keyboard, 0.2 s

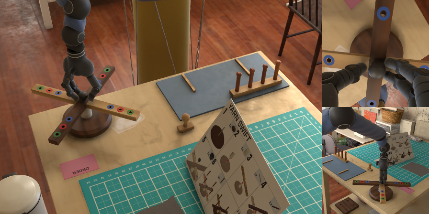R -305 1124 1263, 0 100 -1, -94 0 33, 35, tips 0 -29 176, 15 28 178, -15 28 179. Base. Camera 2163, -1 69 73, 100 2 0

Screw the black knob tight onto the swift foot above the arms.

> d1 w1 i1 q21 x1
